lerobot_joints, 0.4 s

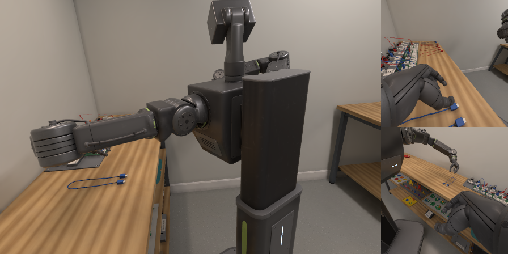R joints -55 118 54 126 142 -51 -25, 331 -120 196, -45 14 -88, 29 96 0, 17, tips 12 19 105, 13 60 105, 5 36 63, -8 33 56, -18 32 50. L joints 3 91 -17 95 148 -63 -31, 403 362 131, -34 -61 -72, -87 48 0, 17, tips 13 -19 104, 13 -60 105, 6 -36 62, -8 -34 55, -18 -33 50. Torso joints 685. Base. Camera -472 524 526, 78 -51 -36, -57 -82 -6
{"right_j1.pos": -55.3, "right_j2.pos": 118.3, "right_j3.pos": 54.0, "right_j4.pos": 126.2, "right_j5.pos": 142.1, "right_j6.pos": -50.7, "right_j7.pos": -24.6, "right_grip.pos": 21, "right_thumb_x.pos": 12.5, "right_thumb_y.pos": 18.9, "right_thumb_z.pos": 104.7, "right_index_x.pos": 12.8, "right_index_y.pos": 59.7, "right_index_z.pos": 105.1, "right_middle_x.pos": 5.4, "right_middle_y.pos": 36.4, "right_middle_z.pos": 62.5, "right_ring_x.pos": -8.4, "right_ring_y.pos": 33.5, "right_ring_z.pos": 55.6, "right_little_x.pos": -17.7, "right_little_y.pos": 32.3, "right_little_z.pos": 50.0, "left_j1.pos": 2.5, "left_j2.pos": 91.3, "left_j3.pos": -17.3, "left_j4.pos": 94.9, "left_j5.pos": 147.9, "left_j6.pos": -62.9, "left_j7.pos": -31.3, "left_grip.pos": 21, "left_thumb_x.pos": 12.9, "left_thumb_y.pos": -18.8, "left_thumb_z.pos": 103.9, "left_index_x.pos": 12.9, "left_index_y.pos": -60.1, "left_index_z.pos": 105.0, "left_middle_x.pos": 5.5, "left_middle_y.pos": -36.5, "left_middle_z.pos": 61.8, "left_ring_x.pos": -8.1, "left_ring_y.pos": -33.9, "left_ring_z.pos": 55.3, "left_little_x.pos": -18.0, "left_little_y.pos": -33.1, "left_little_z.pos": 50.3, "t1.pos": 684.8, "forward.pos": 0.0, "left.pos": 0.0, "turn_left.pos": 0.0}

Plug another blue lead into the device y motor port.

{"right_j1.pos": -55.3, "right_j2.pos": 118.4, "right_j3.pos": 54.1, "right_j4.pos": 126.1, "right_j5.pos": 142.1, "right_j6.pos": -50.7, "right_j7.pos": -24.6, "right_grip.pos": 20, "right_thumb_x.pos": 12.7, "right_thumb_y.pos": 18.8, "right_thumb_z.pos": 104.7, "right_index_x.pos": 12.7, "right_index_y.pos": 59.7, "right_index_z.pos": 105.0, "right_middle_x.pos": 5.4, "right_middle_y.pos": 36.4, "right_middle_z.pos": 62.7, "right_ring_x.pos": -8.4, "right_ring_y.pos": 33.4, "right_ring_z.pos": 55.7, "right_little_x.pos": -17.4, "right_little_y.pos": 32.4, "right_little_z.pos": 50.0, "left_j1.pos": 4.6, "left_j2.pos": 81.2, "left_j3.pos": -18.1, "left_j4.pos": 90.9, "left_j5.pos": 138.0, "left_j6.pos": -65.1, "left_j7.pos": -30.5, "left_grip.pos": 21, "left_thumb_x.pos": 13.4, "left_thumb_y.pos": -18.5, "left_thumb_z.pos": 103.9, "left_index_x.pos": 12.6, "left_index_y.pos": -60.4, "left_index_z.pos": 105.0, "left_middle_x.pos": 5.5, "left_middle_y.pos": -37.1, "left_middle_z.pos": 61.2, "left_ring_x.pos": -8.1, "left_ring_y.pos": -33.9, "left_ring_z.pos": 55.3, "left_little_x.pos": -18.0, "left_little_y.pos": -33.3, "left_little_z.pos": 50.1, "t1.pos": 684.8, "forward.pos": 0.1, "left.pos": 0.0, "turn_left.pos": 0.0}
